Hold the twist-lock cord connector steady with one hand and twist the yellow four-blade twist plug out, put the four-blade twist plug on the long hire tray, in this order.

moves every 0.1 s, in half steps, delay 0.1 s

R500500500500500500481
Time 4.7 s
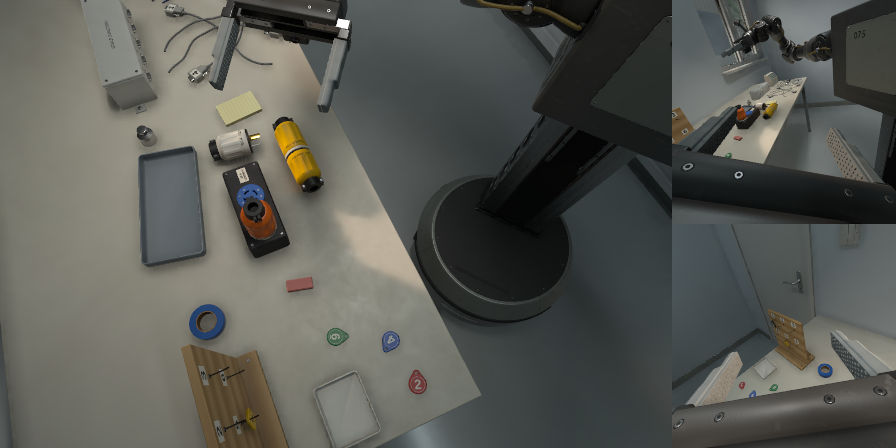C567 R481587323476529407403499525110e490607431 L610614268435507575570543557110e711636240

R501508504506498501500 L484492507499496494500
R500522510516496503476 L458482518499492485500
R500534518526496503500 L431472527497486477500
R499544522534494505500 L415466534495482473497
R499548524538494506500 L409464536496480469500
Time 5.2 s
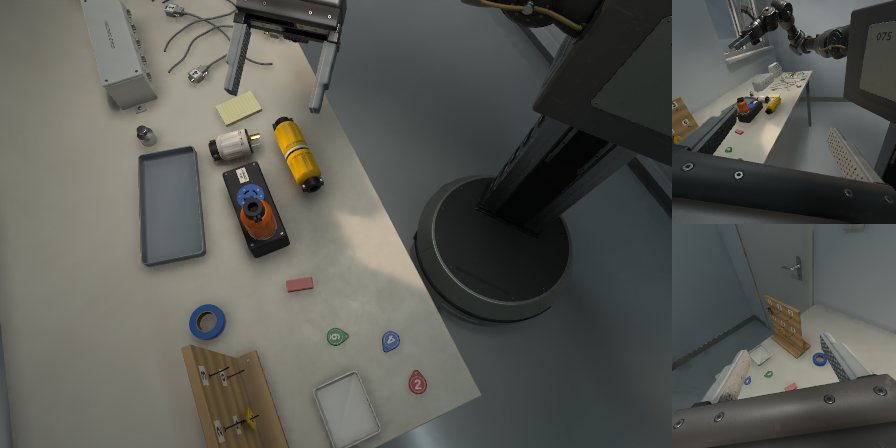C567 R481594326478543412403493521086e490603431 L598609273430518569571534562110e700631236

R501550527540492506500 L406462538497480467486
R501542525534494505500 L418470530498482471500
R500534518526494503500 L436482522496486479500
R501526515522496503500 L450494514497488483500
R504522511520496504500 L457496511497490485500
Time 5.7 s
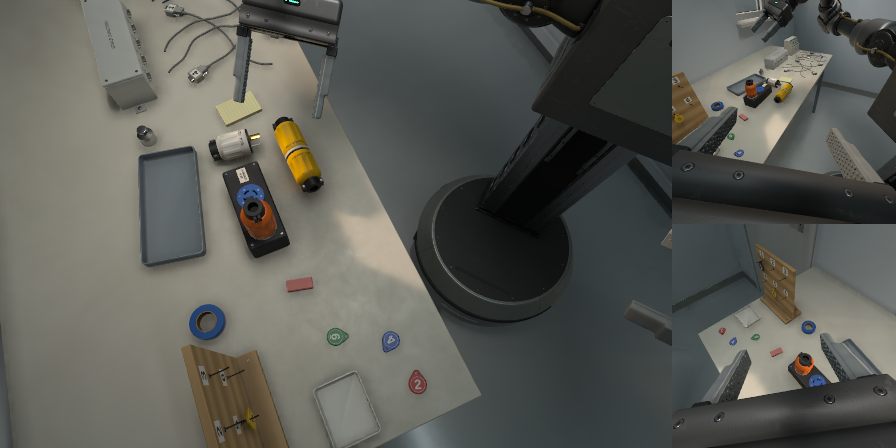C567 R481603331480563425402484513086e490596430 L580603279428535560568521570108e681618232

R503526515524496505500e504462501 L449504512497488483486
R499538522530494504500e509448504 L425518515497484477500
R498544530536494505500e515432507 L407532517498482471500
R497550532540494506500e516422499 L401544516496482469500
R500548531540492506500e522412494 L401552512496480471500
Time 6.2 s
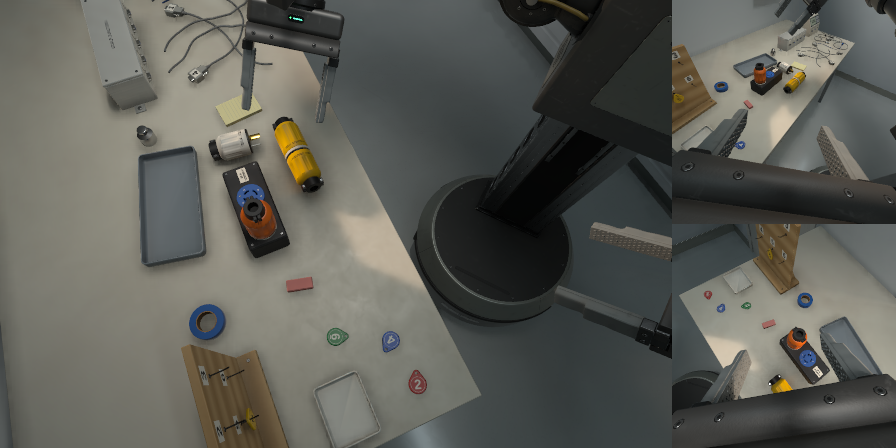C567 R481612336480579442403478504086e491585430 L561607283430550550562509578087e663607235

R500546529540492506500e527404489 L406552509495480473500e410448539
R502546531540492506500e531402480 L411550508495482473500e414444541
R501548533538492506500e529408469 L421542508497484475500
R501556537538492506500e527412457 L439532508498488481500
R500564539540492506500e522422445 L469516504
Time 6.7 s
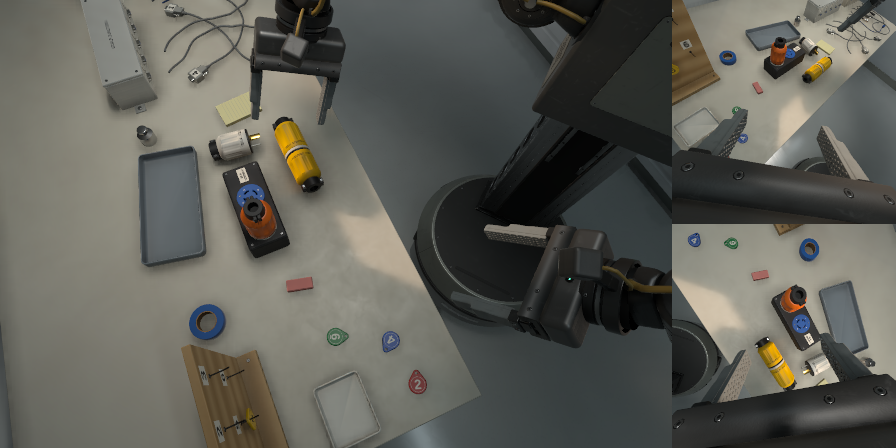C567 R481625344478593471404473488086e498561426 L539619286438568539551497586087e639595245

R502572541540492506500e507450436
R503580544538492506500e492476431
R500586547538494506500e481492425
R498590551538494506500e477502414
R498590549538492506500e475514405
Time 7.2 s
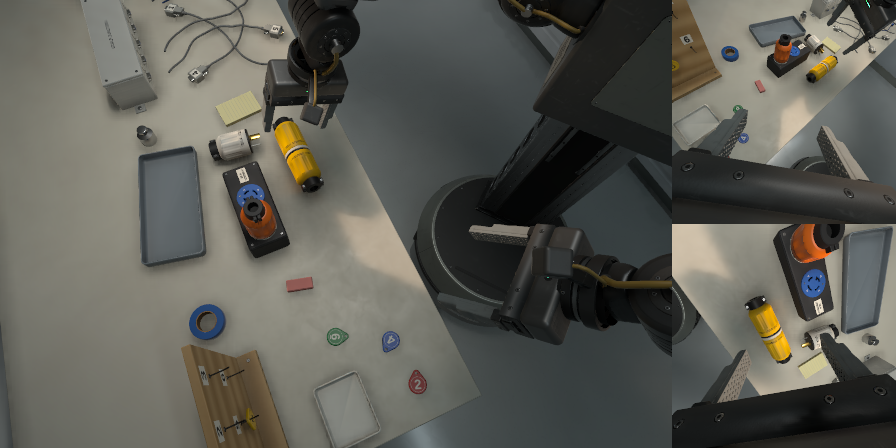C567 R481645356473596503407475473086e498550409 L537620286438569537549497587087e635593248

R500586547538492506500e472522398
R503578544535492507500e474530397 L502500498
R502568539531494506500
R502552529522496503500
R501526515512498500500
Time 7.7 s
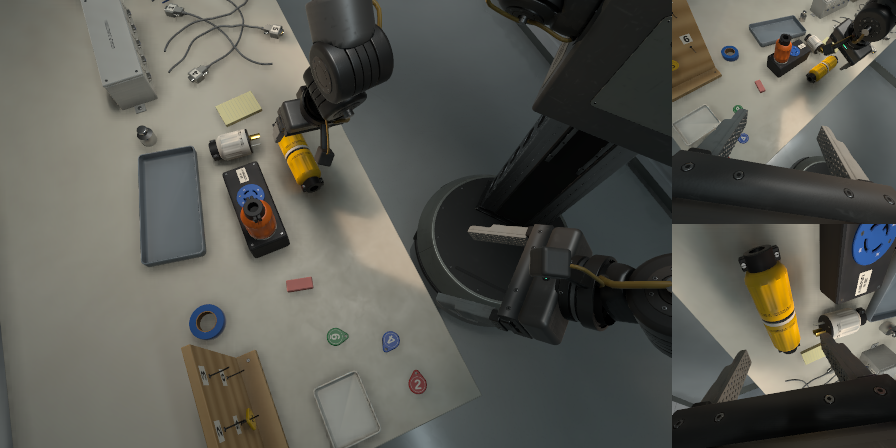C567 R481666367467589530410481460086e492556384 L537621286438569537549497587087e635593248

hold
hold
R500498500
R498502502
R490516508
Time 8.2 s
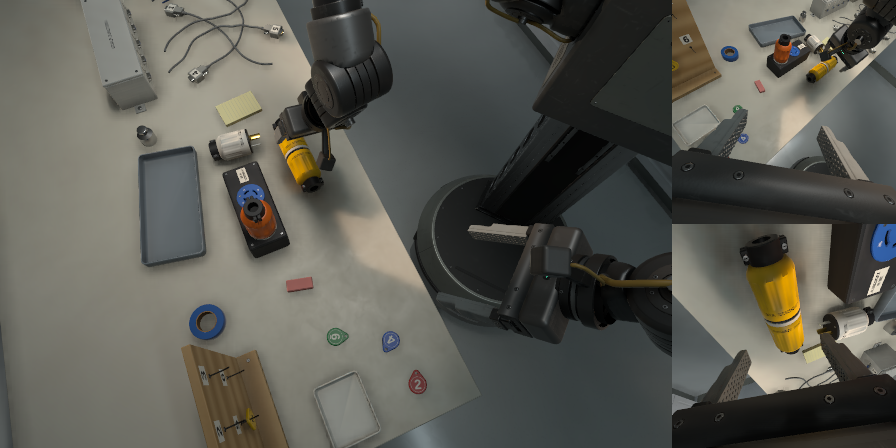C567 R481668368467588533411482459086e491558379 L537621286438569537549497587087e635593248

R483534515
R477550522
R475556523500500502481
R479552520
R485540515
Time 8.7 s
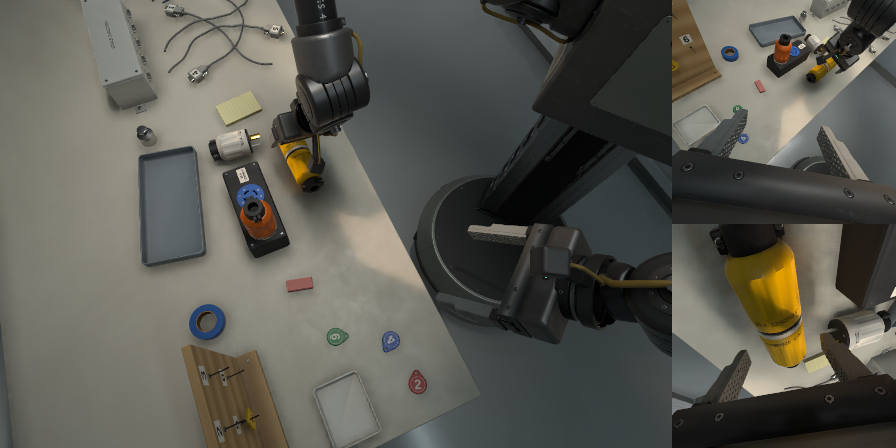C567 R475680373467588533411481459084e487568381 L536621286438569537549497587087e635593248

R490530510498500500500
R492524509
R495514505
hold
R500500500
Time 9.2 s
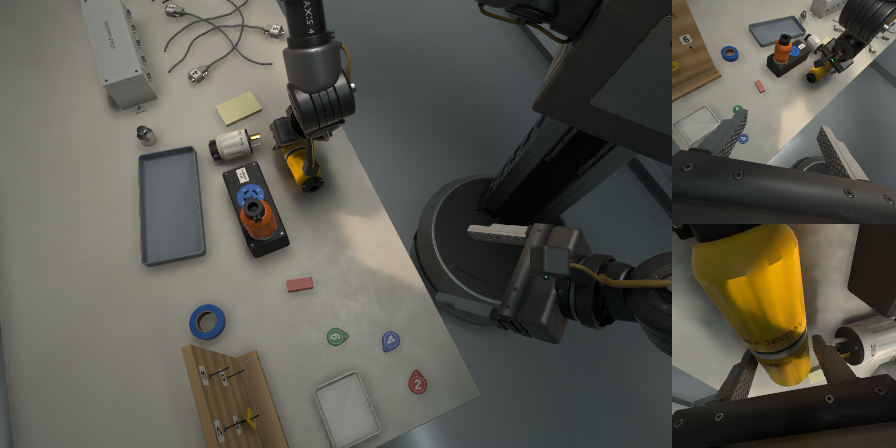C567 R473685375467589533410481460067e485572382 L536621286438569537549497587087e635593248

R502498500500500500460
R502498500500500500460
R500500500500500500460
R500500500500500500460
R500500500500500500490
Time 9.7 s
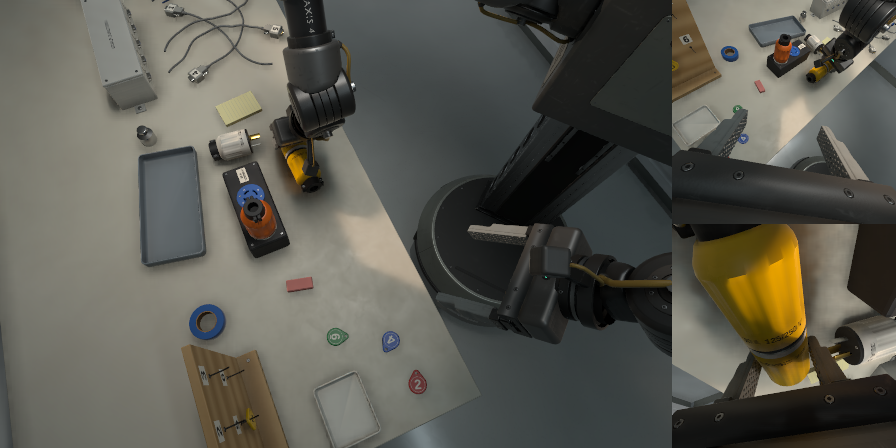C567 R474685375467589533410481460055e485572382 L537621286438569537549497587087e635593248

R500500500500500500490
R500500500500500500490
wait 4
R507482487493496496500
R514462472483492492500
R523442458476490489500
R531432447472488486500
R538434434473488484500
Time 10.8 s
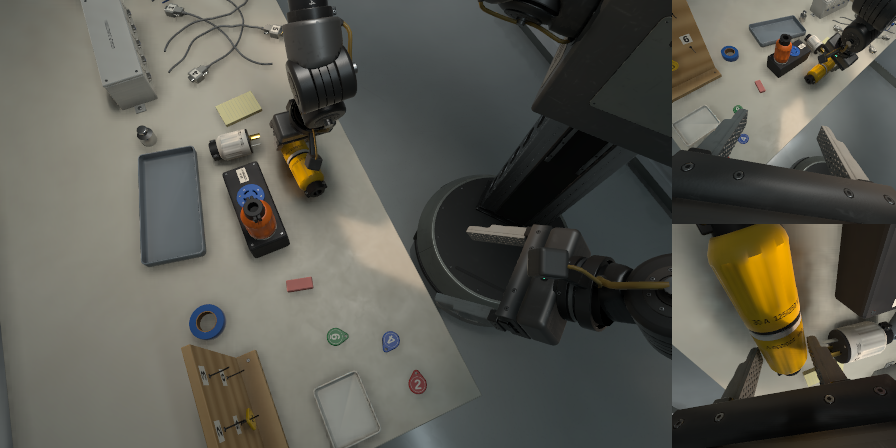C567 R476678370470593522411481457055e487567392 L536621286438569537549497587087e635593248

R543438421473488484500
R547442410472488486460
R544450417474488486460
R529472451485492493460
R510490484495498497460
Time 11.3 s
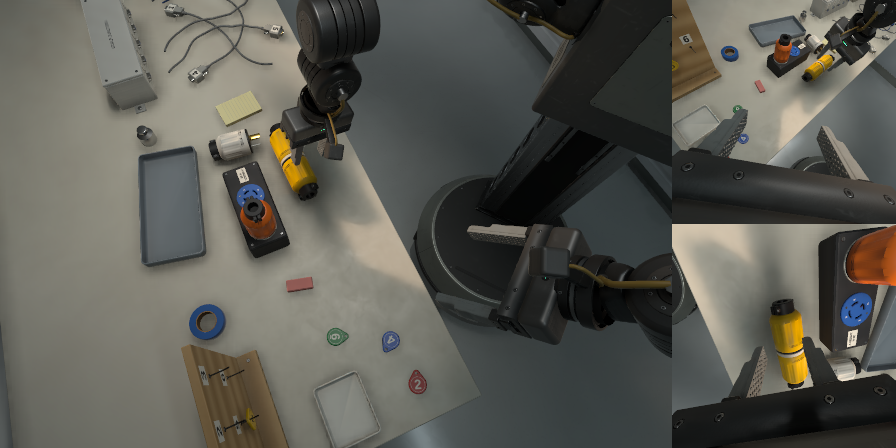C567 R488662349482598494414481452037e491559403 L537621286438569537549497587087e635593248

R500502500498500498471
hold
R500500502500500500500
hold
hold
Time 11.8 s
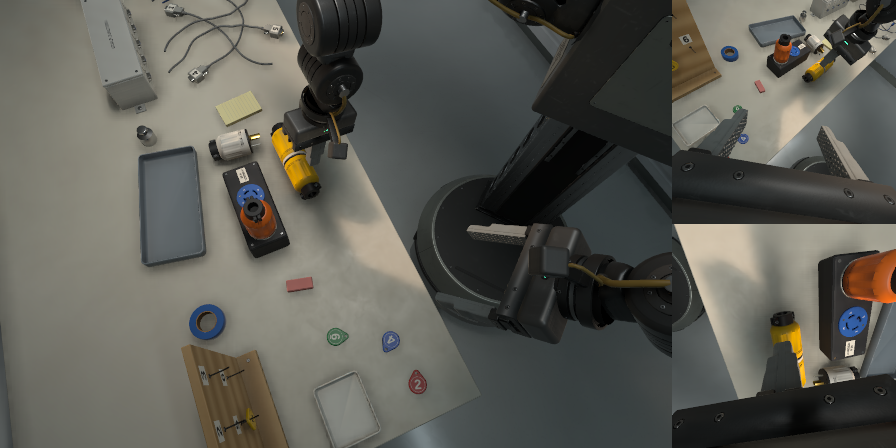C567 R488662348483598493414482452000e491560403 L536621286438569537549497587087e635593248

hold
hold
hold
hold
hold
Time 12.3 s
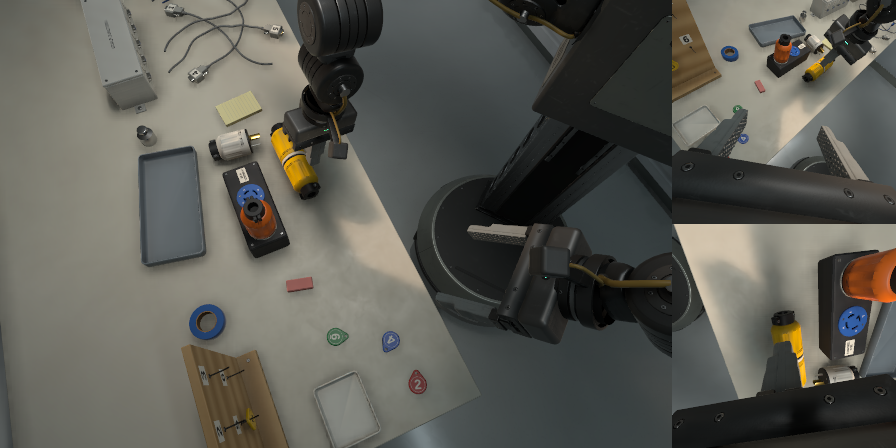C567 R488662348483598493414482452000e491560403 L536621286438569537549497587087e635593248

hold
hold
R494504509506502501540
R488510520514504503540
R482512527520506504540
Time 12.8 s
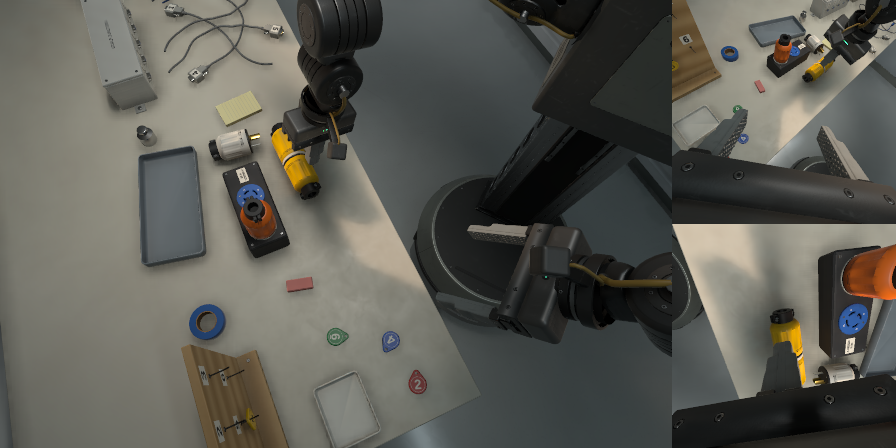C567 R487663350482598498414483452000e491559401 L537621286438569537549497587087e635593248

R480512528521506506540
R479514530523506507540
R481514531522508504540
R481512531522508504540
R479512530521506506531
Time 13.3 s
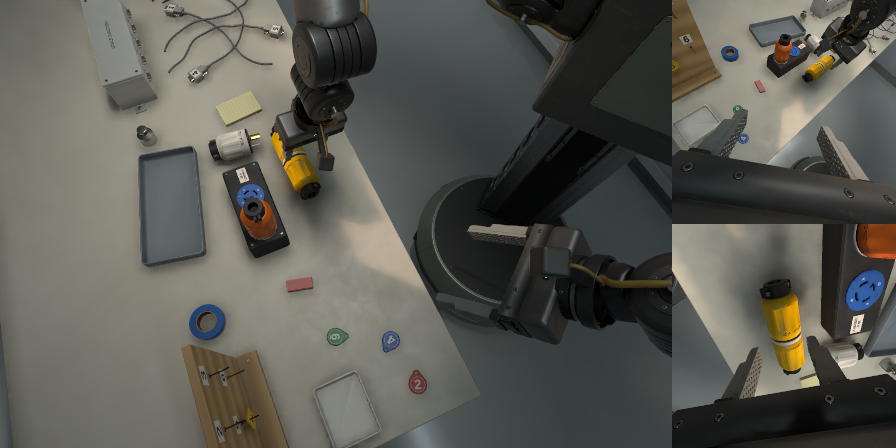C567 R482666357478596516412487455062e491557391 L537621286438569537549497587087e635593248

R479512530523506507500
R481514531521506506500
R482524529518506504500
R482538529512504502500
R482550527
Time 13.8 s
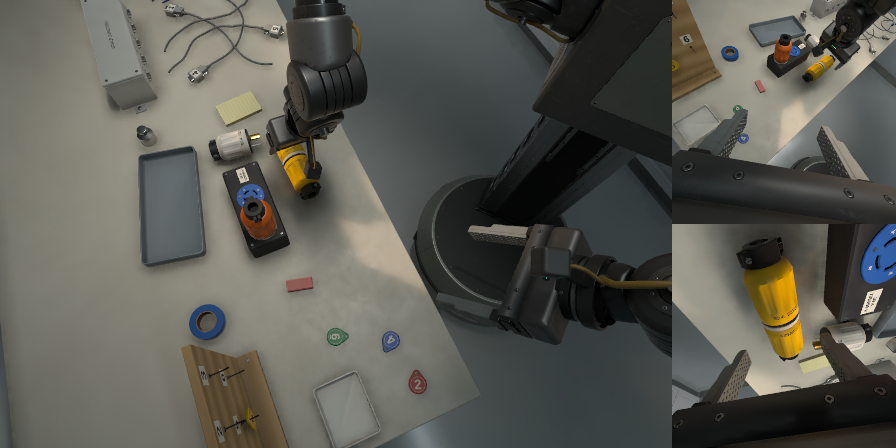C567 R476672365475591534410491457086e490561378 L537621286438569537549497587087e635593248

R482558527502500500481
R485552521
R489542516
R491532512
R494524509
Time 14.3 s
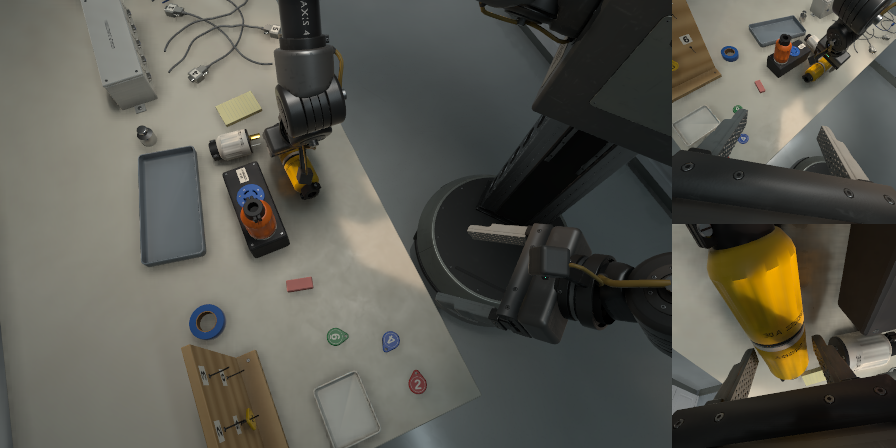C567 R473684370475590535410492457067e486570378 L537621286438569537549497587087e635593248

R497512505
hold
R502500500
R502500500500500500460
R502500500500500500460
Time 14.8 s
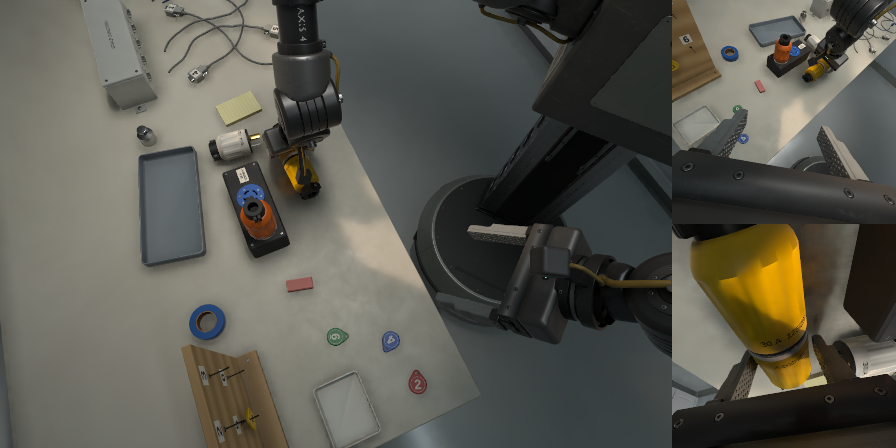C567 R472686371475590535410492457067e486571379 L537621286438569537549497587087e635593248

R500500500500500500460
R500500500500500500490
R500500500500500500490
R500500500500500502490
hold
R500500500500500500500
hold
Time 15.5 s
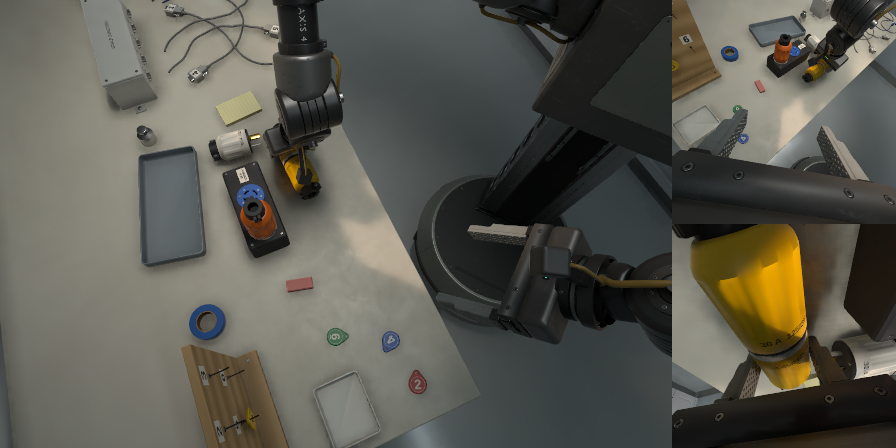C567 R472686371475590535410491457055e486571379 L537621286438569537549497587087e635593248

hold
hold
hold
R509482486493496496500
R519466469485494493500
R526448454478492489500
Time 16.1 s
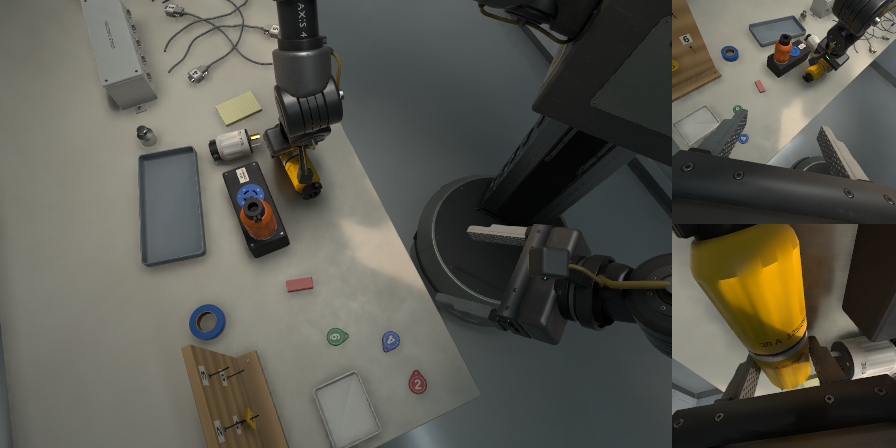C567 R473684369476592532411492456055e486570380 L536621286438569537549497587087e635593248

R534438446476490487500
R540436435472488486500
R544440425470488486500
R548448418470488486500
R554452409471486484500
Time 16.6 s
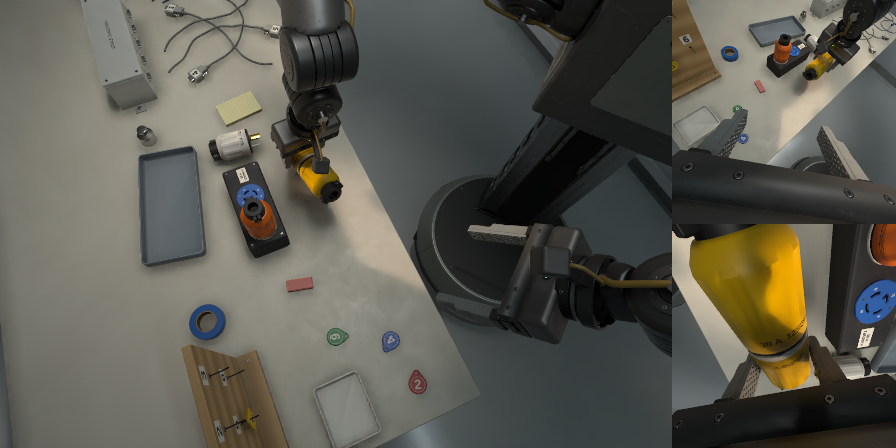C567 R484668351486599505415491449055e490560395 L536621286438569537549497587087e635593248

R559456404469486483500
R559458402469486483500
R560460400469488483500
R560464400467488483500
R562468398467486483500
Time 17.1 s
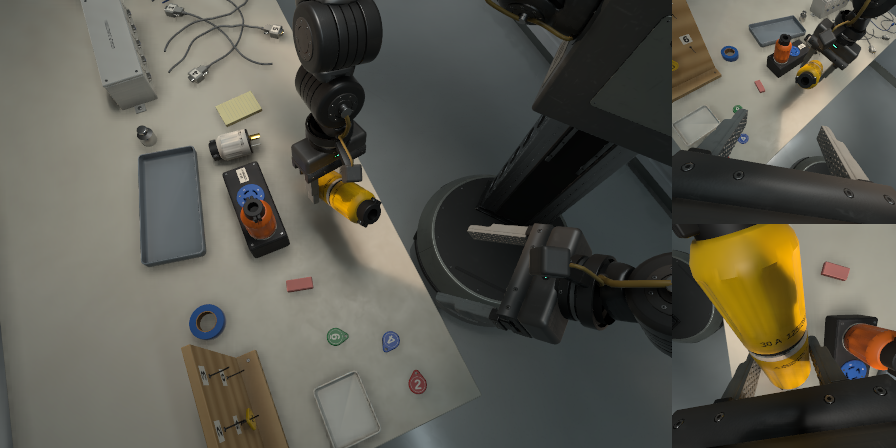C567 R498659329499598481419488443055e491558395 L536621286438569537549497587087e635593248

R564472399467486483500
R562476398467486483500
R561478400467486483500e485530474
R555480411471488484500
R546482428474490486500
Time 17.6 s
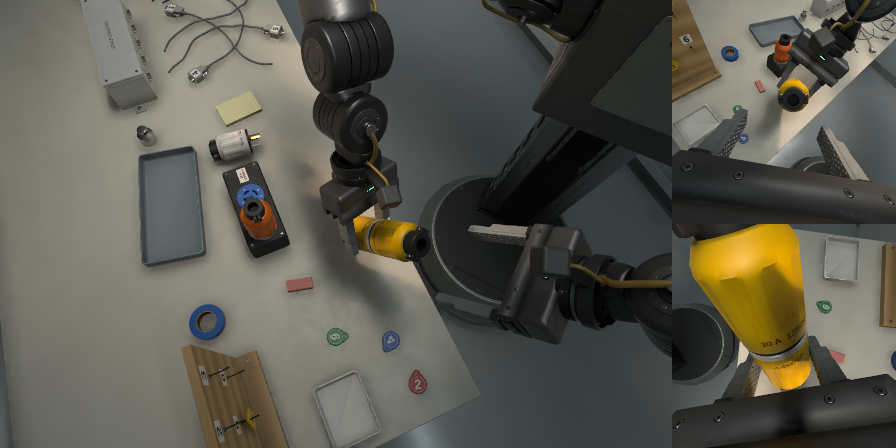C567 R515652301519587454425482436055e488563388 L536621286438569537549497587087e635593248

R525488456
R510494484493498496500
hold
hold
hold
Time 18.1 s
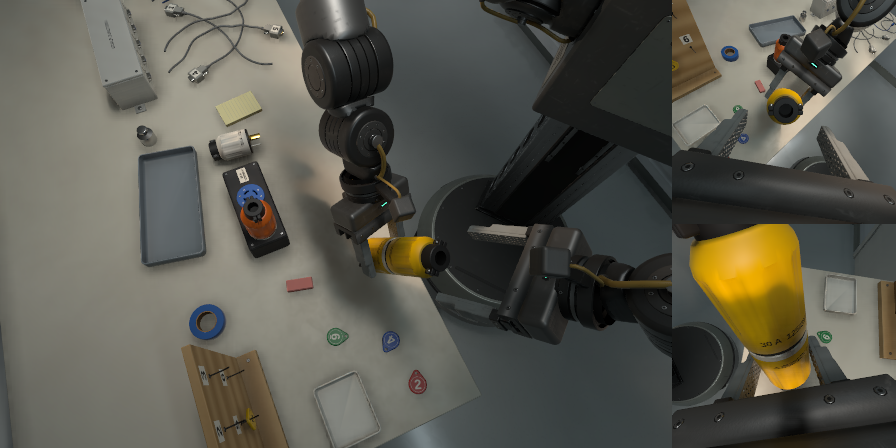C567 R518651296523583448426480436055e487565386 L536621286438569537549497587087e635593248

L490512508
L478526516
L467538522
L463540523
L465542523
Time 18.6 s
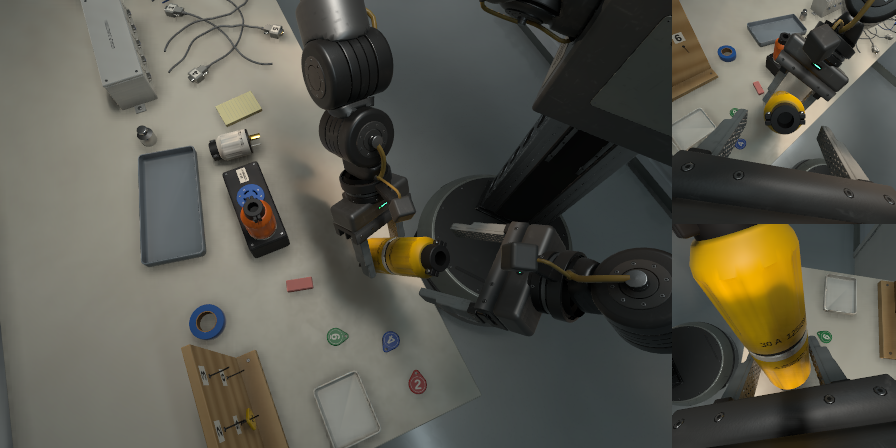C567 R518651296523583448426480436055e487565386 L530628290439569538549496587087e630597251

L467536522498500500481
L474532517
L479524514
L485520511
L488514508
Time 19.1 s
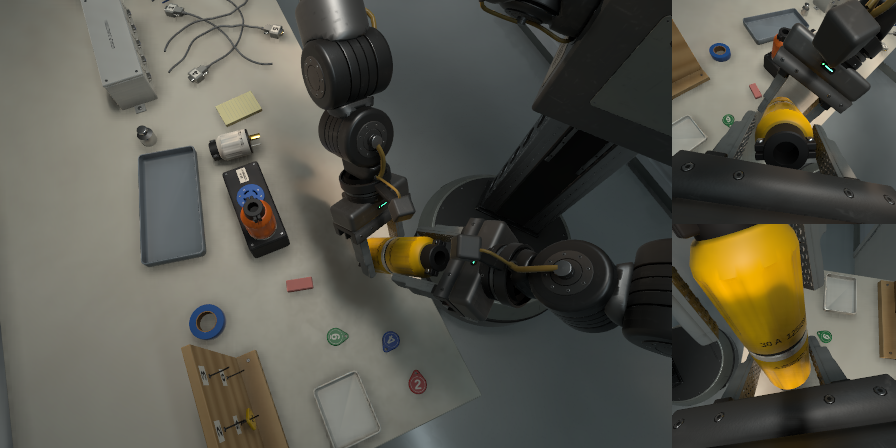C567 R518651296523583448426480436055e487565386 L524635294439570537549497587068e624600256

L493506505
hold
hold
L502500500500500500460
L502500500500500500460
L502500500500500500460
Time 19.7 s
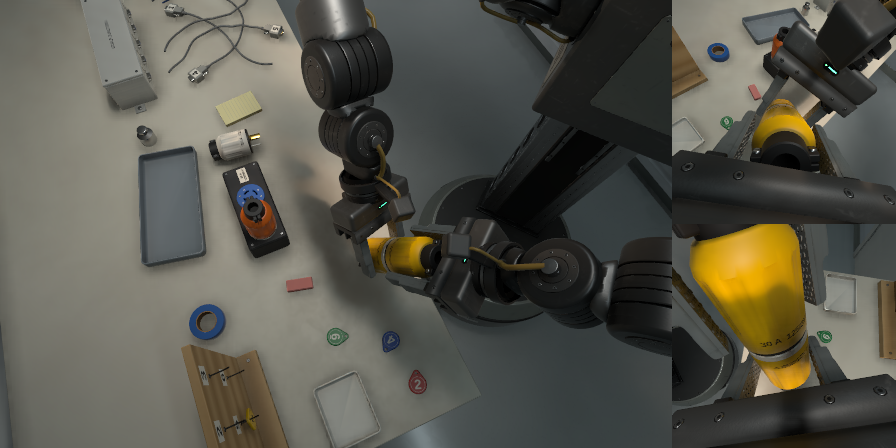C567 R518651296523583448426480436055e487565386 L523636295439570537549497587065e624601256

L502498500500500500460
L502498500500500500460
L502498500500500500490
L502498500502500500490
L502498500502500500490
hold
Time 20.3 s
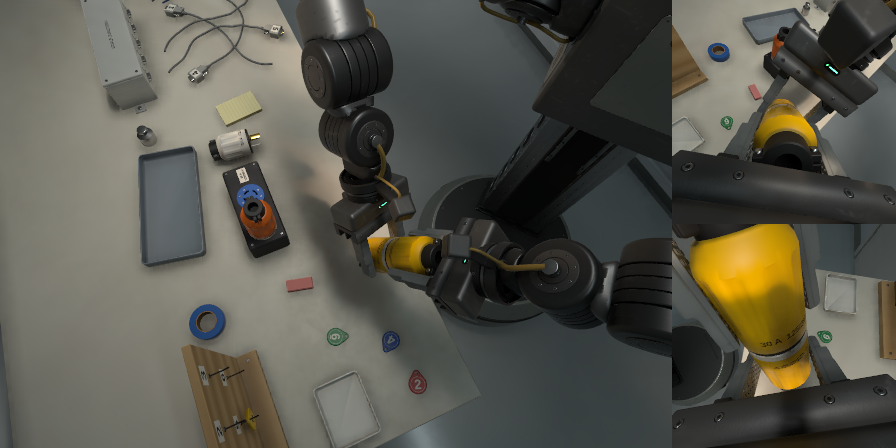C567 R518651296523583449426480435055e487565386 L523636294439570537549497587054e624601256

L502498502500500500500
hold
hold
hold
hold
L502498500507488497500
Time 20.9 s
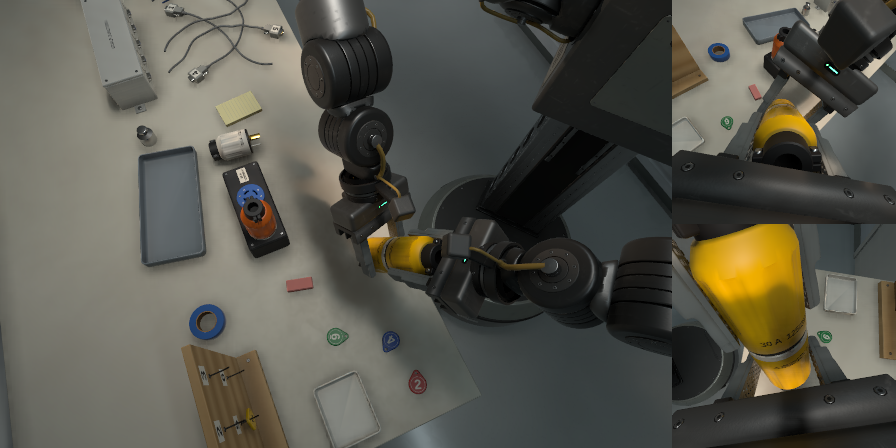C567 R518651296523583449426480435055e487565386 L523636294439570537549497587054e624601256

L502498500514478493500
L500500498519468490500
L500500498521466488500
L500500500521464488500
L500498500519466488500
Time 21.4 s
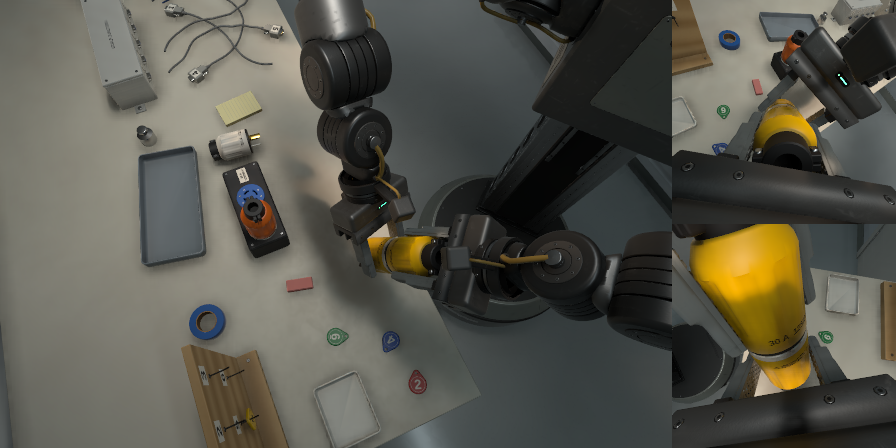C567 R518651296524583450427481434055e487565386 L523636294437570532530484594054e624602256

L500498500517470489500
L502500500514478493500
R500498498 L502500500509486496500
hold
hold
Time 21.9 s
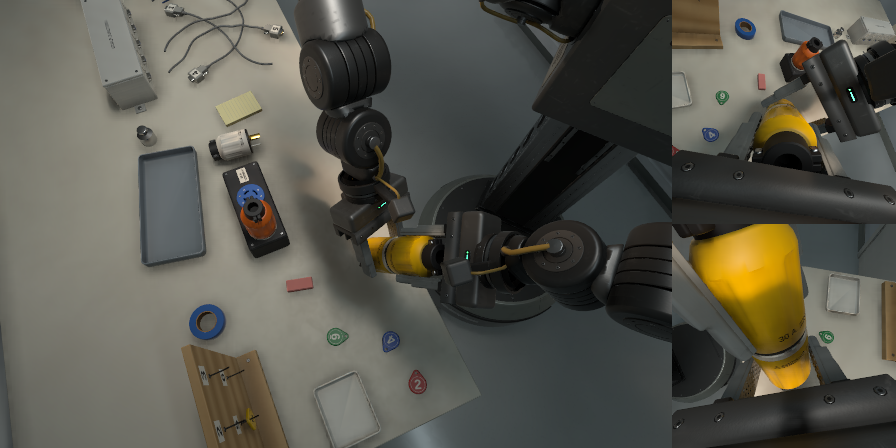C567 R518651296525583450427482434055e488565386 L523636294436571528512473596054e623604257

hold
L507486497502498500500
L514474493500500500500
L520464490
L525458489
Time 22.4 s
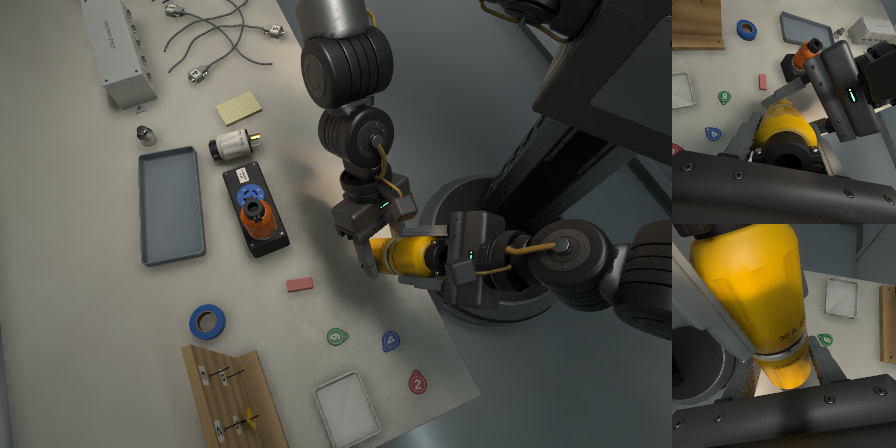C567 R519649295525582448427480434055e488564386 L524634293436572527512474596054e624602256

L525452487
L526450485
L519464490
hold
R502498502500500500500
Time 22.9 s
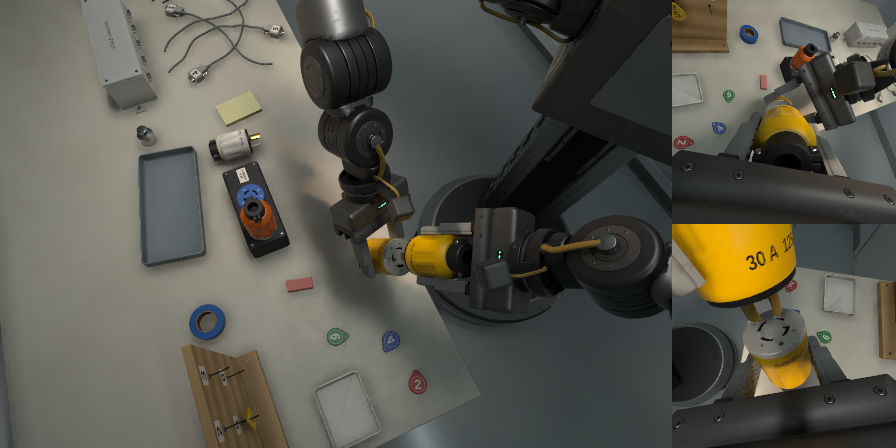C567 R518651296523582448426480436055e487565386 L528627291436571528512473596054e627598254

R502498502 L500498500
hold
R493502515505502503500
R477506542515506507500
R463510568522510511500
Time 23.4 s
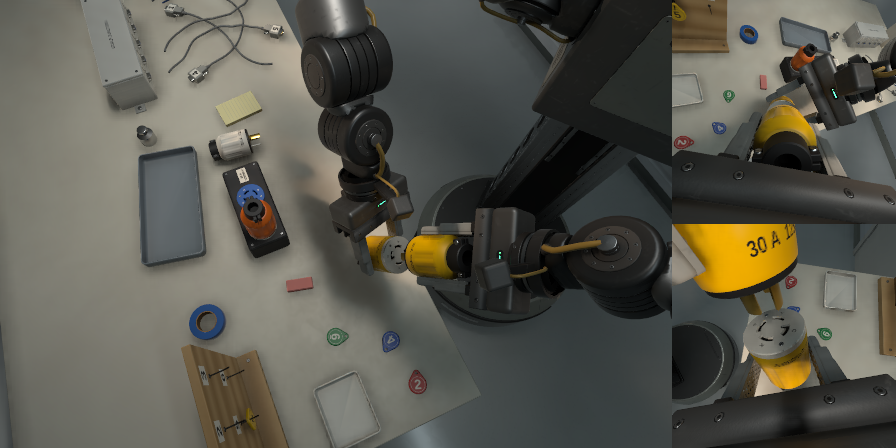C567 R516652299520585452425482436055e488564388 L528627290436571528512473596054e627598254

R452514584528512514500
R448516593529514516500
R448514595531514517500
R448514595533514517500
R447514597534514515500
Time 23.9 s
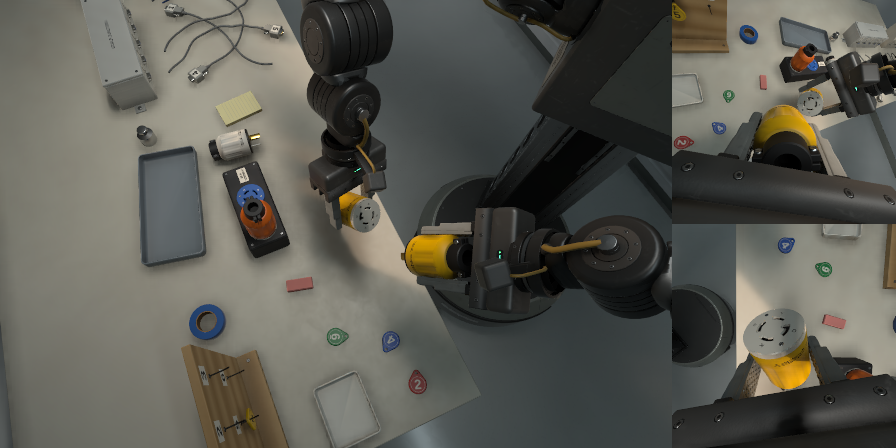C567 R503656322504596473420487441055e491558395 L528627291436571528512473596054e627598254

R448520595534516515500
R447526597533516517500
R448532595531514517500e500502492
R447538597531514517500e496508489
R447542599533514517500e492514480
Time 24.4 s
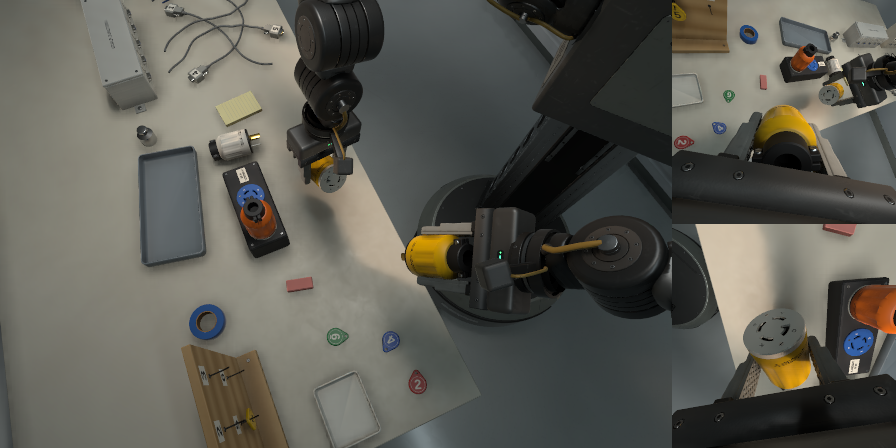C567 R489663347489599501414491449055e491557395 L528627291436571528512473596054e627598254

R447542597533514517500e491516474
R448542593531514517500
R450542592529514516500
R459544581526512514500
R469550563520508510500
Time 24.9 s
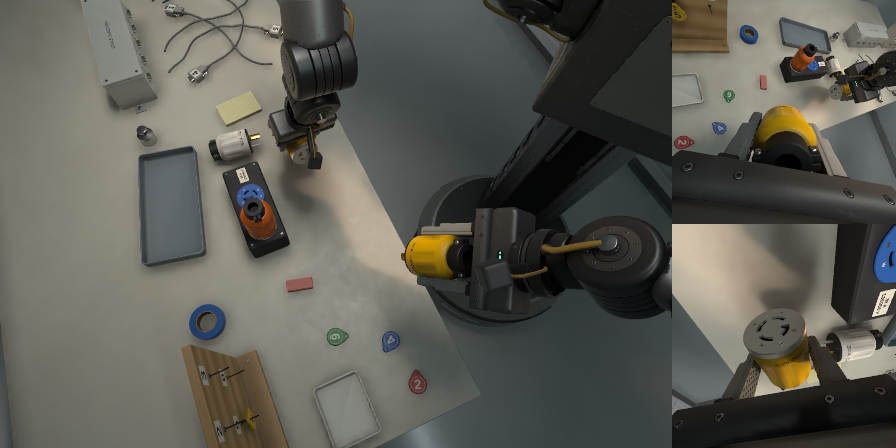C567 R476675370478593529410492458055e488563389 L528627291436571528512473596054e627598254

R482548537513504507500
R492544517507502504500
R499532504
R502522500
R500514500500500500512
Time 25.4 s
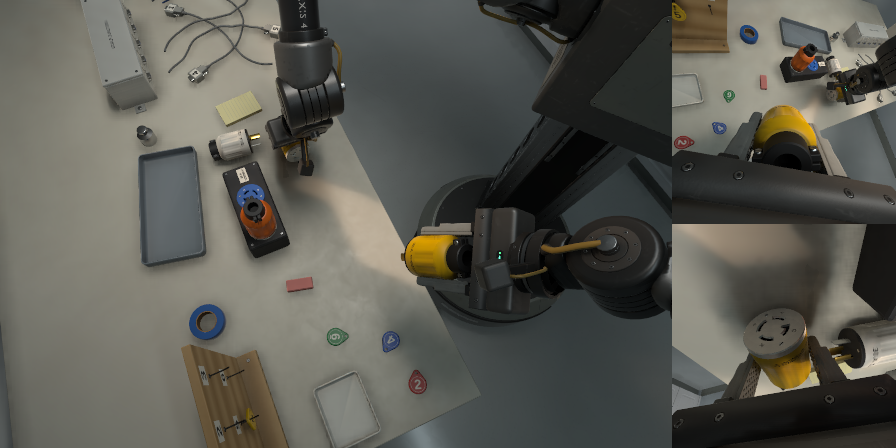C567 R474684375476590536409492459055e486570383 L528627291436571528512473596054e627598254

hold
hold
hold
hold
hold
hold
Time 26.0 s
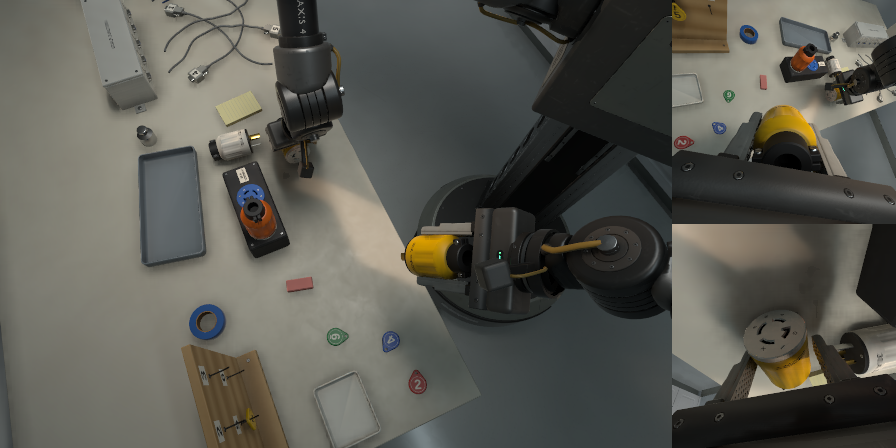C567 R474686375476590536409492459067e485572382 L528627291436571528512473596054e627598254

hold
R508476489 L496502501508498500500
R515452479498500500511 L491506502517494497500
R521434466494498499500 L489508502525492497500
R527428459491498496519 L487506501527490495500
R530428445483496492500 L485508501529490496500
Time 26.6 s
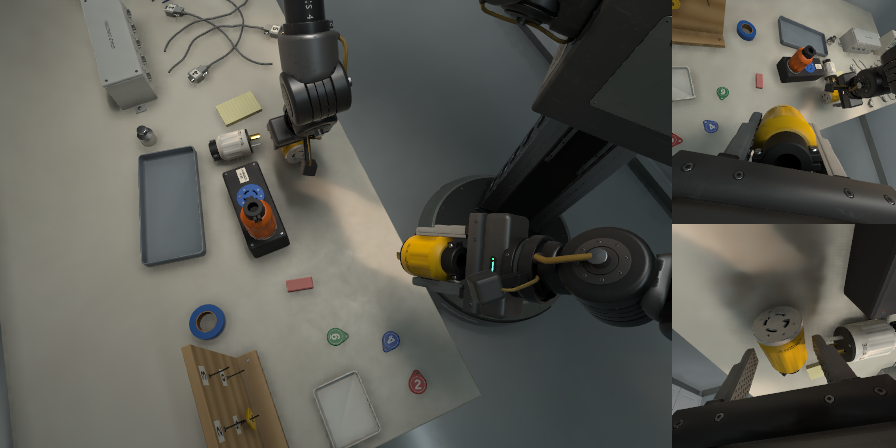C567 R477676370476591533410491458081e489562384 L526628291436568535507460592054e626602255

R532434435477494491500 L485508503527490495500
R533440429472492488500 L483508503527488495500
R536440424468492485500 L483508505530488494500
R537440422466492485500 L485508503530490494500
R537440422466490485500 L485508503529490496500
